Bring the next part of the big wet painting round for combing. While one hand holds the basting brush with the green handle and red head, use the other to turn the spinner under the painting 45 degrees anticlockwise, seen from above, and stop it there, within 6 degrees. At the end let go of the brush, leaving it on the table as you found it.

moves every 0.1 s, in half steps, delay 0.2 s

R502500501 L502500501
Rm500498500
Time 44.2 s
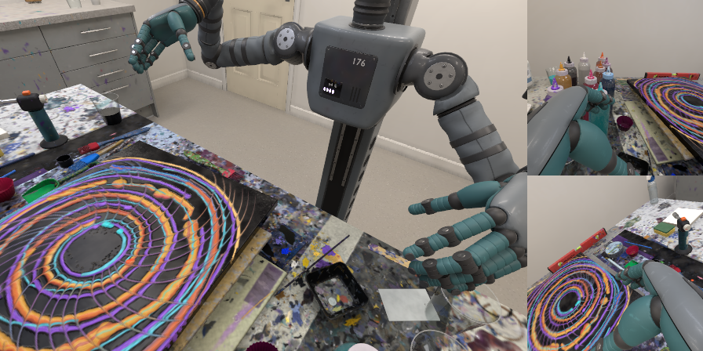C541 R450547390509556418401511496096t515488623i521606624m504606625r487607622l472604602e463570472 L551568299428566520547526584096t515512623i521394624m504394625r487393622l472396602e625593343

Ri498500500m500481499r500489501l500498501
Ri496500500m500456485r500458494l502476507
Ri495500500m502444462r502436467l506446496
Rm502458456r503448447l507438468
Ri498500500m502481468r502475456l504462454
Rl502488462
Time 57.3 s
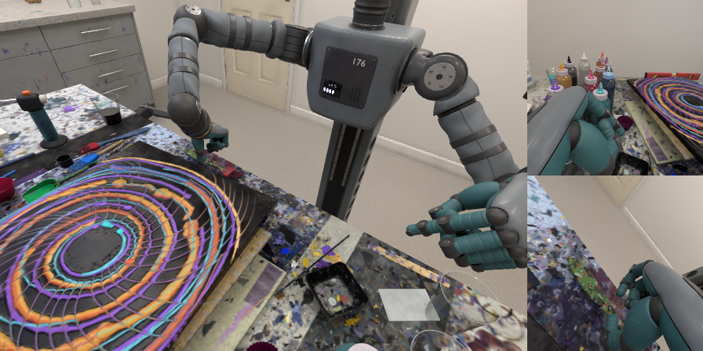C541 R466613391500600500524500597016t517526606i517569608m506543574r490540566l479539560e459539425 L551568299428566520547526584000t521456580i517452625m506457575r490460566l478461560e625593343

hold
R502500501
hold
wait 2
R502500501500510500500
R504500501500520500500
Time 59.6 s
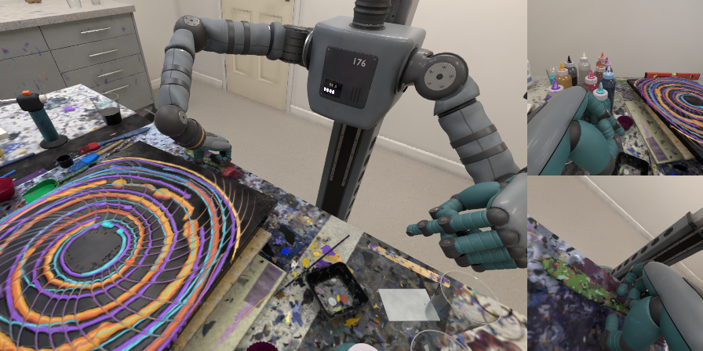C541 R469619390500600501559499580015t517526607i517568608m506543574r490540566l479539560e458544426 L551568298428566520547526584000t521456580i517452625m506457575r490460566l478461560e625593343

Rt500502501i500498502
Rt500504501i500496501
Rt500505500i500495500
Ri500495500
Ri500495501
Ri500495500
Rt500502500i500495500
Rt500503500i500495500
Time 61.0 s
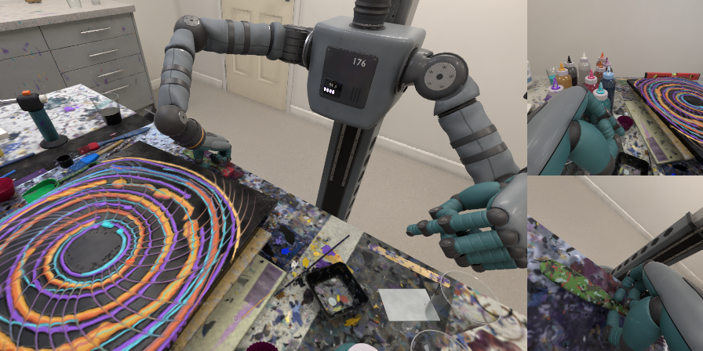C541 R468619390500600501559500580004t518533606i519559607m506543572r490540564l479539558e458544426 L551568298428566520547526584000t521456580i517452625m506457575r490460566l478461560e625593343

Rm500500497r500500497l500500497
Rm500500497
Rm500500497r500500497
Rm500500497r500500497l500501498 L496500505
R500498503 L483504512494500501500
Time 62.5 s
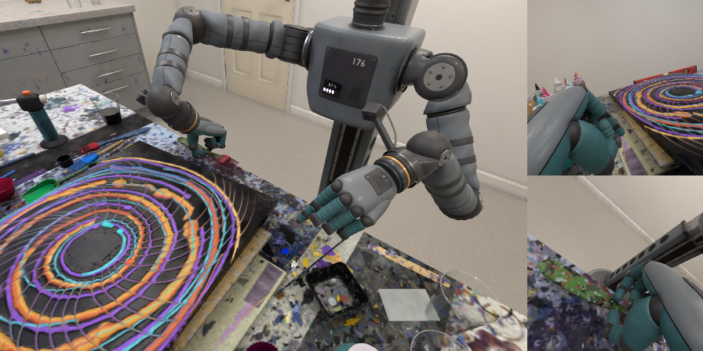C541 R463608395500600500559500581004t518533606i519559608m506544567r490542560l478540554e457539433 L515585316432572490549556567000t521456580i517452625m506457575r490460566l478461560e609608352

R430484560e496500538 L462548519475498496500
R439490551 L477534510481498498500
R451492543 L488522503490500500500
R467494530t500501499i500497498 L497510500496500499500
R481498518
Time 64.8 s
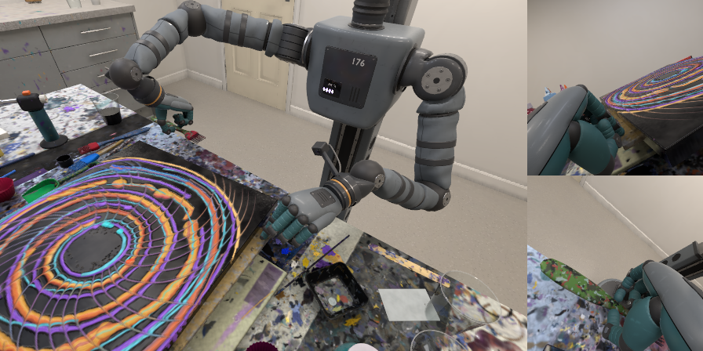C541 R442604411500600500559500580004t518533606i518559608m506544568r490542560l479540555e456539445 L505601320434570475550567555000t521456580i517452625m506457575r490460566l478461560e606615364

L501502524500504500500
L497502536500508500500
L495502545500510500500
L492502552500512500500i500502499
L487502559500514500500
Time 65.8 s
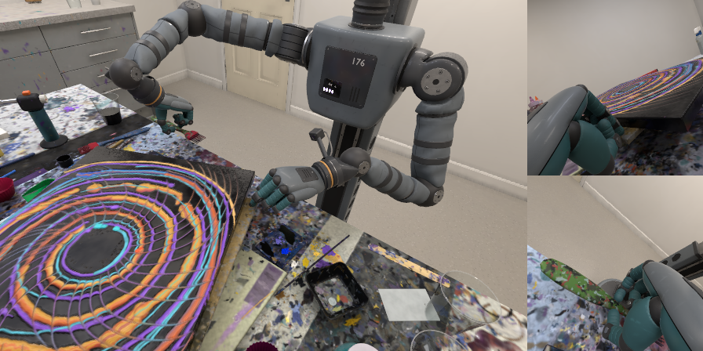C541 R442604411500600500559500580004t518533606i518559608m506544568r490542560l479540555e456539445 L497602346430570490561567543000t521456580i517451625m506457575r490460566l478461560e604617369

L463502557500516500500
L464500553500516500500
L462500549500514500500i500503499e465498490
L465502541500514500500e467492477
L468502534500512500500e469492481
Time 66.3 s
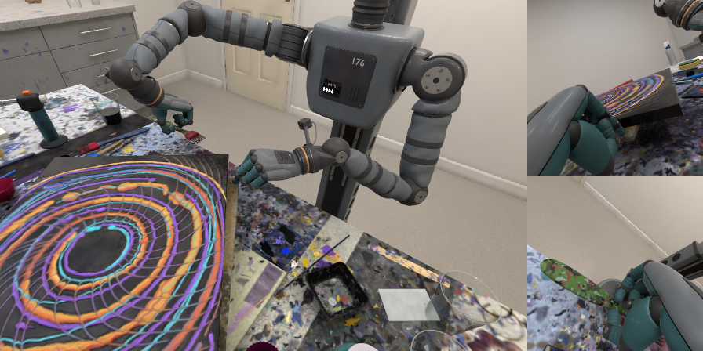C541 R442604411500600500559500580004t518533606i518559608m506544568r490542560l479540555e456539445 L486602361429570500566567534000t521456580i517452625m506457575r490460566l478461560e596618370

L475500526500508500500
L480500520500506500500
L490500510500504500500
L500500503
L504494501
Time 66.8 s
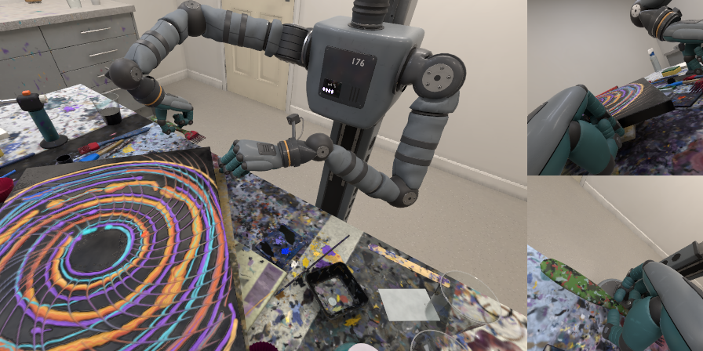C541 R442604411500600500559500581004t518533606i518559608m506544568r490542560l479540555e456539445 L480602367429570504568567530000t521456580i517452625m506457575r490460566l478461560e589617368

L503484500
L503474500
L503468500i500499500e484490478
L503478500
hold
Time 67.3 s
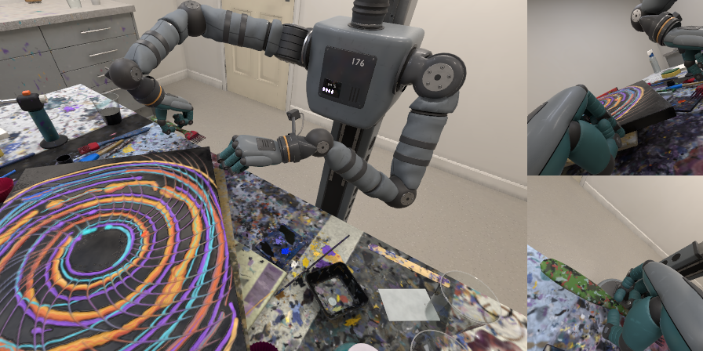C541 R442604411500600500559500580004t518533606i518559608m506544568r490542560l479540555e456539445 L480597367429570504568567530000t521456580i518454624m506457575r490460566l478461560e587616365

hold
L506490502
R507498501 L513482500e500492480
R526494500 L527470495
R548492497500502500500 L538460487i500498501
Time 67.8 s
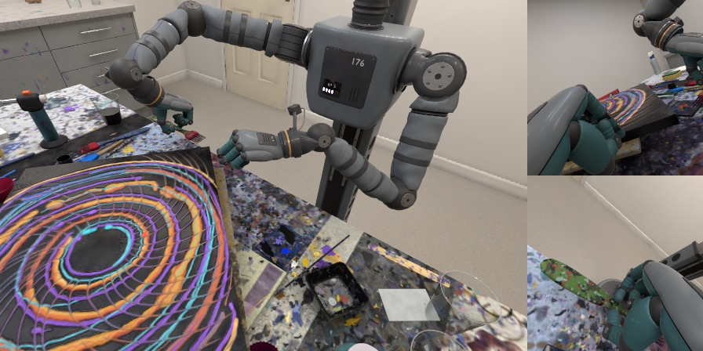C541 R443604411500600500559500580004t518533606i518559608m506544568r490542560l479540555e456539445 L482594367429570504568567530000t521456580i518455623m506457575r490460566l478461560e587615363

R575492485500504500500 L555460469
R592498470500504500500 L568470452
R585516457500504500500 L575484440i499498501
R564536451e501500447 L572494437
R535548459498504499500 L558500449
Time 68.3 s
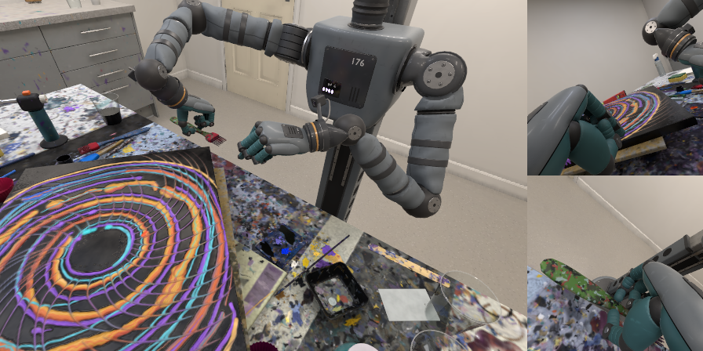C541 R463605404499600500562500579004t518533606i518559608m506544568r490542560l479540555e456538444 L498586355429570504568567530000t521456580i517453624m506457575r490460566l478461560e600610352

R511550476i501496498l500500499 L539500467
R502546491t500502499m500500499r500500499 L520500485
R501536498 L507500498
R502524501
R502512501i500497499
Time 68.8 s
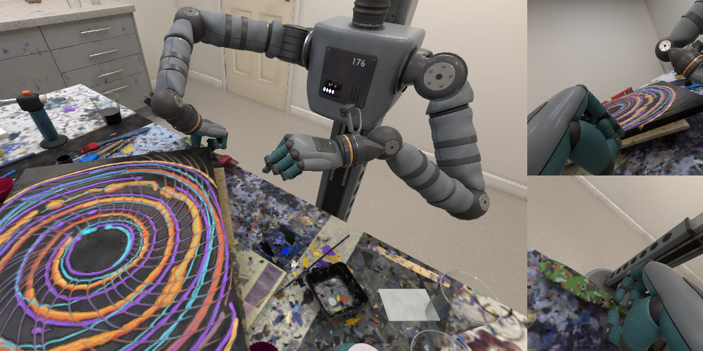C541 R466617399500600500563500578004t518533607i519559607m506544567r490542559l479540554e456542435 L505586349429570504568567530000t521456580i517453624m506457575r490460566l478461560e613604348

R502504501m500500501
Rr500500501l500500501
hold
hold
hold
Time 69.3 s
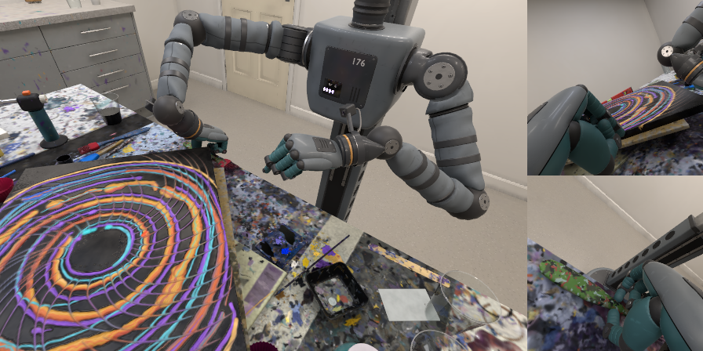C541 R466618399500600500563500578004t518533606i518559608m506544567r490542560l478540555e456543435 L505586349429570504568567530000t521456580i517453624m506457575r490460566l478461560e613604348

hold
hold
R503500500
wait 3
Rt500501500i501498499
Rt500499500i500499500
Ri500501500
Rt500498500i499502500
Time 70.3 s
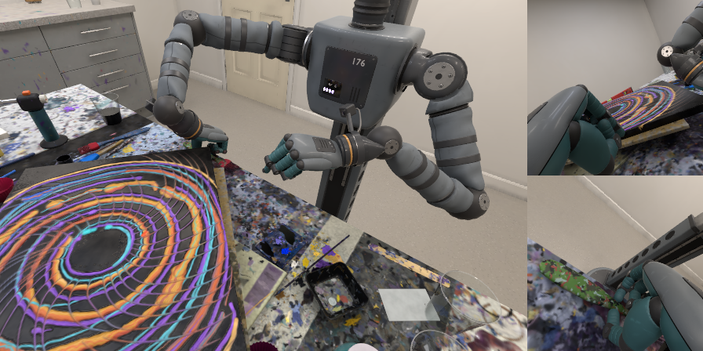C541 R466619399500600500563500578004t518533607i519559608m506544567r490542560l478540555e456543435 L505586349429570504568567530000t521456580i517453624m506457575r490460566l478461560e613604348

Rt500498500i499503500
Rt500497500i500503500
Rt500494501i499508500m500500502r500500502l500500502
Rt500496500i499508500m500499504r500498503l500499503
Ri499508500m500499505r500498503
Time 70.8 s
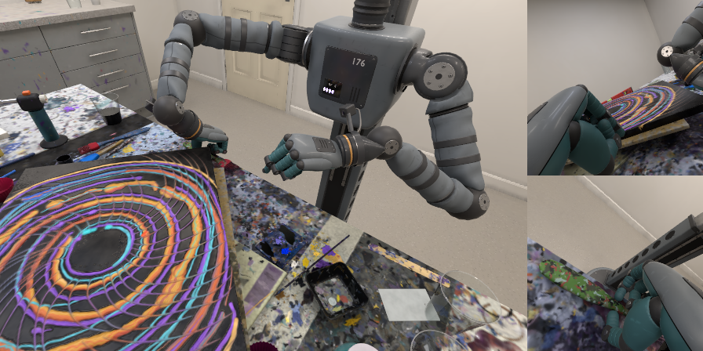C541 R466619399500600500563500578009t518529607i518562608m506544568r490542560l478540555e456543435 L505586349429570504568567530000t521456580i517453624m506457575r490460566l478461560e613604348

Rm500500504r500499503l501499503
Rm500500503
Rr500500502
Ri500499500m500500501
hold
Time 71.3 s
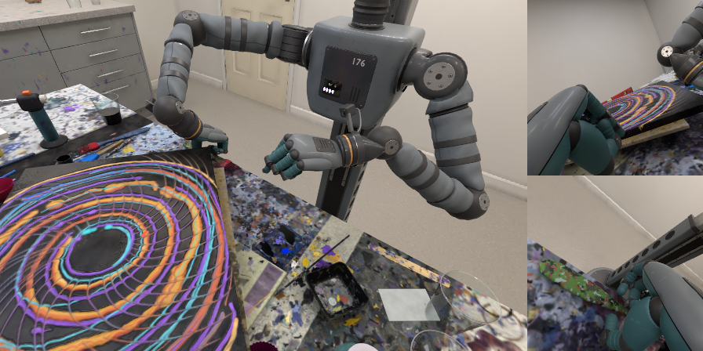C541 R466619399500600500563500578016t518526607i517570607m506543574r491540566l479539559e456543435 L505586349429570504568567530000t521456580i517453624m506457575r490460566l478461560e613604348

hold
R503492502i500498501
R505482504t500505498i501496499m500500499
R508472506t501512496i502489496m500500497r500500497l500500498
R508468509498504499500t501516494i502486493
R507474511493516499500t499496501i499502501m500500501r500500501l500500501
R505484509486526499500t499488503i499509504l500500502
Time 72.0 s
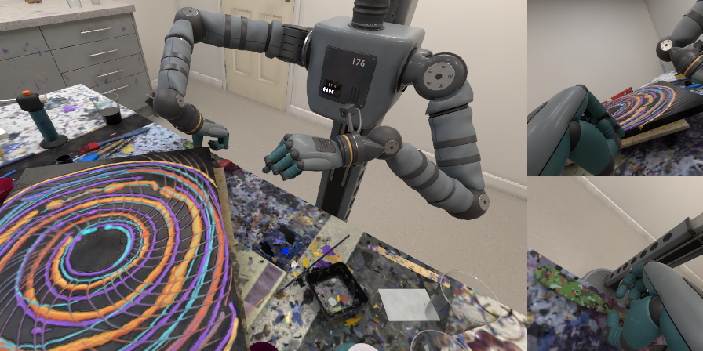C541 R467613400501600499565501576000t518538602i519558603m506543571r491540563l479539558e456541438 L505586349429570504568567530000t521456580i517453624m506457575r490460566l478461560e613604348

R504490508481532498500t498481504i497516504
R504492508480534500500t498485504i497516504e501518564
R504494508480534500500t497483511i498517511
R504494508481534498500t498485515i499516517
R505494507481532498500t501488514
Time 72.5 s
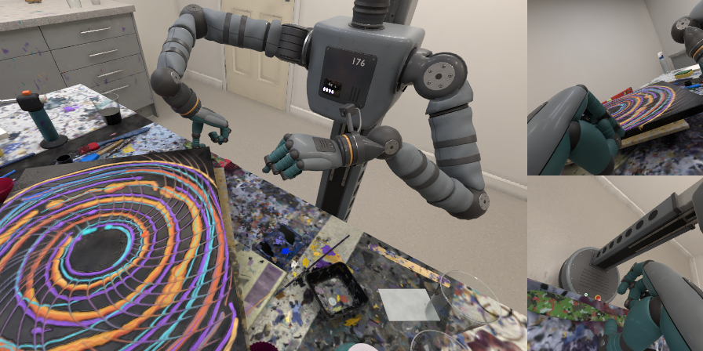C541 R468610402499598481585511552035t515513613i515583615m506543574r491540566l479539560e456544455 L505586349429570504568567530000t521456580i517453624m506457575r490460566l478461560e613604348

R505494507483532499500i500504506
R504494508483532499500
R504494508481532498500t501499501
R505496509480534500500
R505496509480534500500t498499500
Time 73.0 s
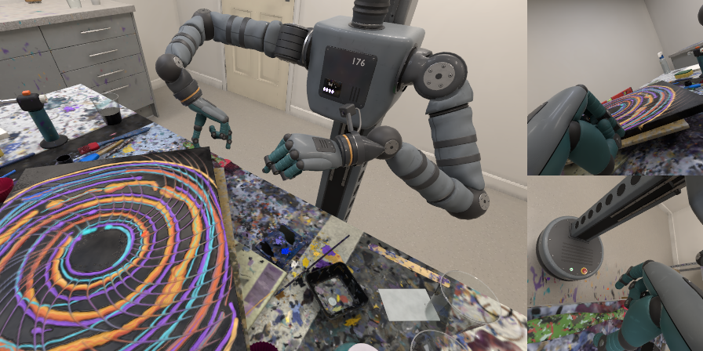C541 R468609403492593465597516520048t517504624i515590625m506543574r491540566l479539560e461549472 L505586349429570504568567530000t521456580i517453624m506457575r490460566l478461560e613604348

R504496508481532498500
R505496507481532498500
R504496508483532499500
R504496508483532499500
R504498508480532500500e548536545
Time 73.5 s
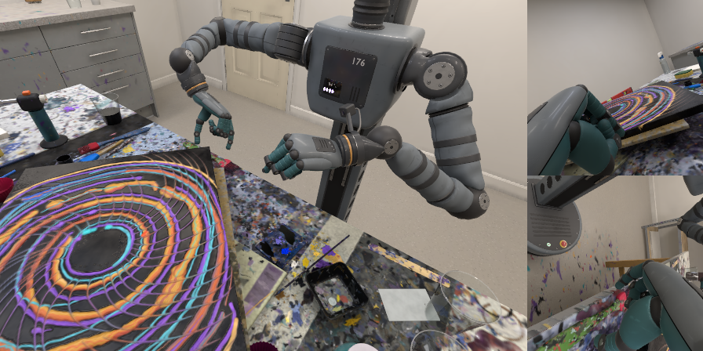C541 R468608405480586454598516486049t515503624i515590625m506543574r491540566l479539560e470557488 L505586349429570504568567530000t521456580i517453624m506457575r490460566l478461560e613604348

R504500508480534500500
R504500508481534498500
R504500508481532498500
R502504504481532498500
R500506503482532501500
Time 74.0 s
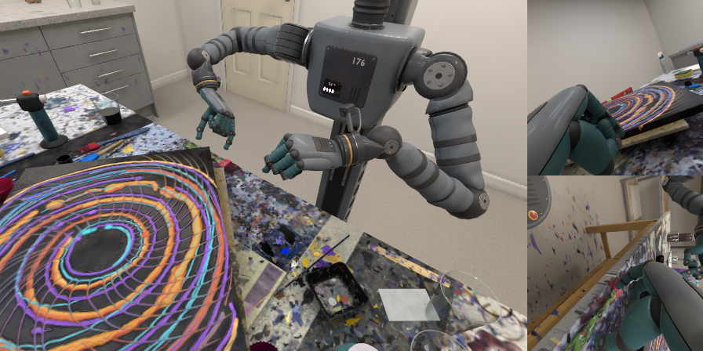C541 R468607406465577447588508454049t515503624i515590625m506543574r491540566l479539560e485565500 L505586349429570504568567530000t521456580i517453624m506457575r490460566l478461560e613604348

R502510501483532499500e551522522
R503514500483528499500
R502520497490516500500
R498524496
R494520488
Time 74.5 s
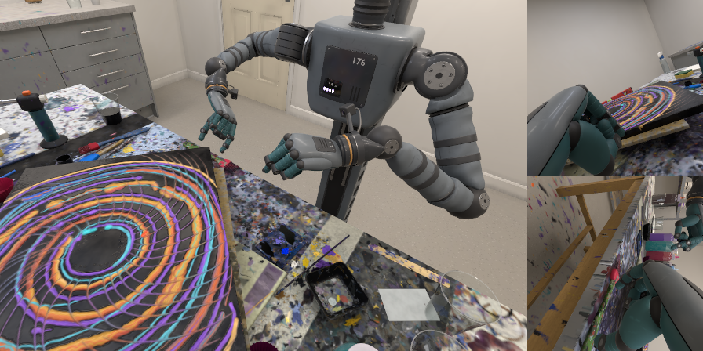C541 R467611406454571447576500435049t515503624i515590625m506543574r491540566l479539560e496570505 L505586349429570504568567530000t521456580i517453624m506457575r490460566l478461560e613604348

R492514481500498500500e464486487
R492506471500492500500e448476479
R494502465500488500500e441474471
R496500469e453476476
R498500480499496502500e469482481
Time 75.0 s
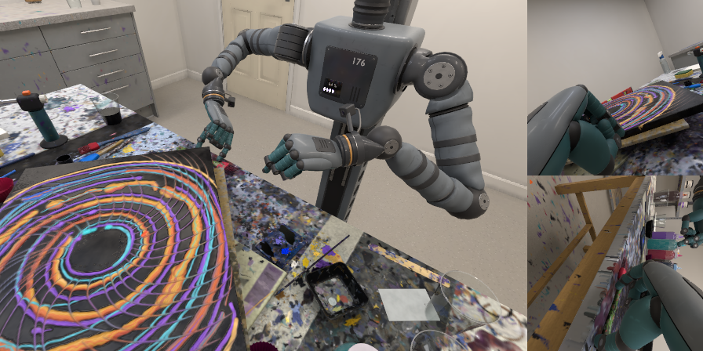C541 R465614399457571444579500439049t515503624i515590625m506543574r491540566l479539560e485565500 L505586349429570504568567530000t521456580i517453624m506457575r490460566l478461560e613604348

R499498492
R501498498500498500500
hold
hold
R508494506
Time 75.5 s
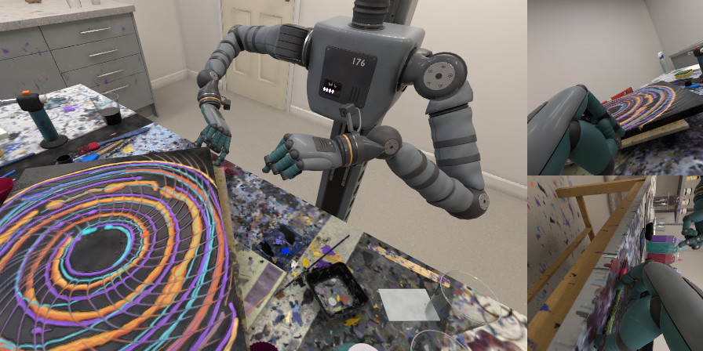C541 R464614397458571444580500440049t515503624i515590625m506543574r491540566l479539560e481563498 L505586349429570504568567530000t521456580i517453624m506457575r490460566l478461560e613604348

R512486514t500498500i500503500
R516472525t500492500i500508500
R516458535t500487499i500513499
R507440546t501487499i501512499
R495426555
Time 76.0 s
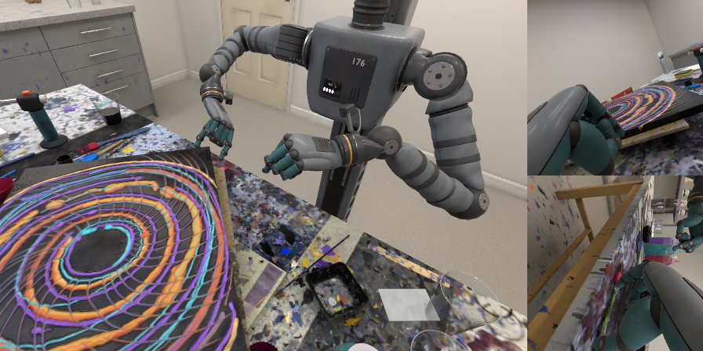C541 R467609402458571444580500440060t514496624i515598625m506543574r491540566l479539560e489564502 L505586349429570504568567530000t521456580i517453624m506457575r490460566l478461560e613604348

R483422560
R475424561
R478438551e516508505
R484458536e506510499
R491478518e500502500
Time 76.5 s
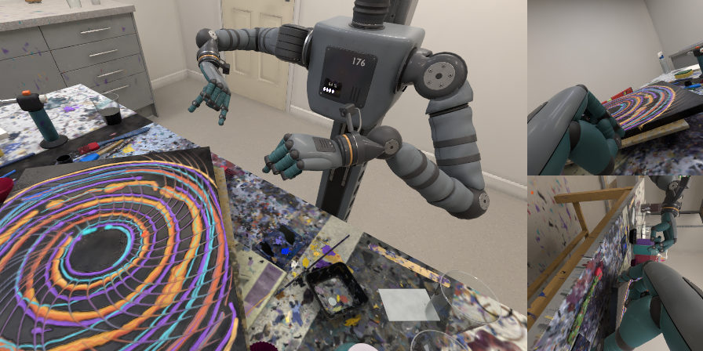C541 R462589418458571444580500440071t515488623i516605624m506543574r491540566l479539560e500567507 L505586349429570504568567530000t521456580i517453624m506457575r490460566l478461560e613604348

Re499496502
hold
hold
hold
hold
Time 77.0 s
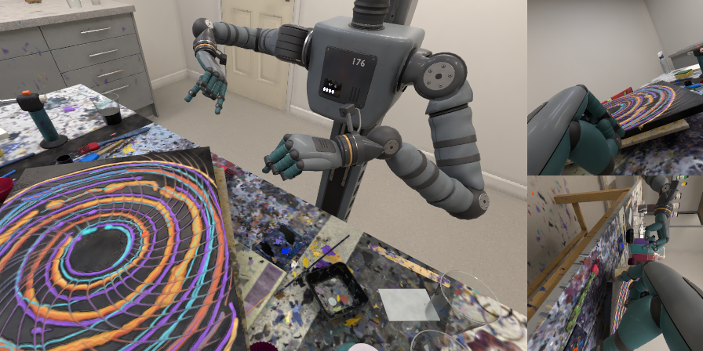C541 R461587420458571444580500440072t515488623i516605624m506543574r491540566l479539560e500567507 L505586349429570504568567530000t521456580i517453624m506457575r490460566l478461560e613604348

hold
hold
hold
hold
hold
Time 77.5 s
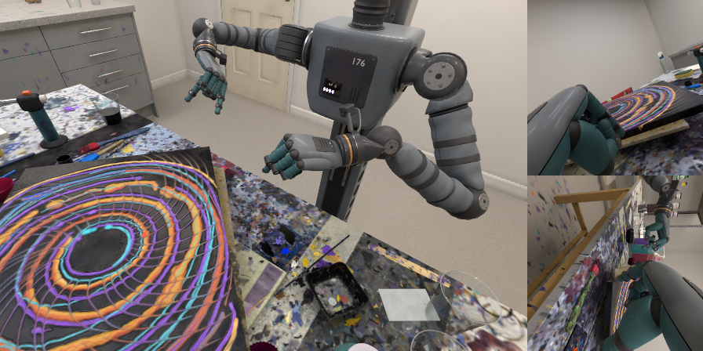C541 R461587420458571444580500440072t515488623i516605624m506543574r491540566l479539560e500567507 L505586349429570504568567530000t521456580i517453624m506457575r490460566l478461560e613604348

hold
hold
hold
hold
hold
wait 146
done
